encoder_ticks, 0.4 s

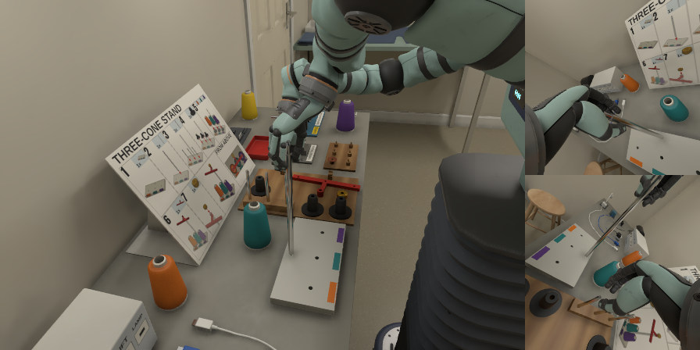R joints 52 32 -39 88 97 -84 -5, 506 -52 146, 0 1 -100, 24 97 1, 20, tips 12 23 104, 20 55 105, 6 56 105. L joints 115 42 -104 111 116 -108 173, 458 107 260, -1 0 -100, -66 -75 0, 17, tips 13 -25 104, 20 -54 106, 6 -54 105. Torso joints 301. Base. Camera 325 627 587, 28 -78 -55, -95 -29 -7
2642,2410,1601,3046,3149,1091,1996,20,12,23,104,20,55,105,6,56,105,3357,2523,863,3307,3372,824,4013,17,13,-25,104,20,-54,106,6,-54,105,301,0,0,2048

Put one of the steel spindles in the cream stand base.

2642,2410,1601,3046,3149,1091,1996,20,12,23,104,20,55,105,6,56,105,3357,2523,863,3307,3372,824,4013,7,13,-29,104,20,-48,105,6,-48,104,301,0,0,2048
